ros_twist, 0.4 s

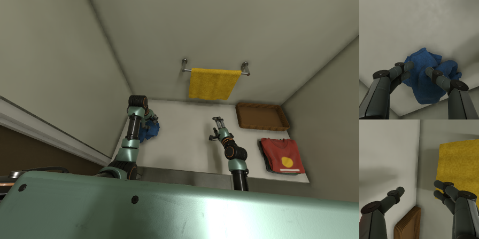R 513 -180 159, 88 21 -42, 41 11 91, 60, tips 0 -39 146, 12 38 147, -12 38 147. L 500 223 119, 6 -6 -100, -79 61 -8, 26, tips 0 22 145, 12 -18 146, -12 -25 147. Base. Head 5 57. Camera 122 6 790, 54 5 -84, 9 -100 0

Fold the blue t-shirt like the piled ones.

right_twist: {linear: {x: 0.000, y: 0.000, z: 0.000}, angular: {x: 0.00, y: 0.00, z: 0.00}}
right_gripper: {position: 0.060}
right_thumb: {thumb_x: 0.000, thumb_y: 0.000, thumb_z: 0.000}
right_index: {index_x: 0.000, index_y: 0.000, index_z: 0.000}
right_middle: {middle_x: 0.000, middle_y: 0.000, middle_z: 0.000}
left_twist: {linear: {x: 0.001, y: 0.000, z: 0.034}, angular: {x: 0.00, y: 0.00, z: 0.00}}
left_gripper: {position: 0.051}
left_thumb: {thumb_x: 0.000, thumb_y: -0.006, thumb_z: 0.001}
left_index: {index_x: 0.000, index_y: -0.009, index_z: 0.000}
left_middle: {middle_x: 0.000, middle_y: 0.005, middle_z: 0.001}
cmd_vel: {linear: {x: 0.000, y: 0.000}, angular: {z: 0.000}}
head: {pan: 0.00, tilt: 0.00}
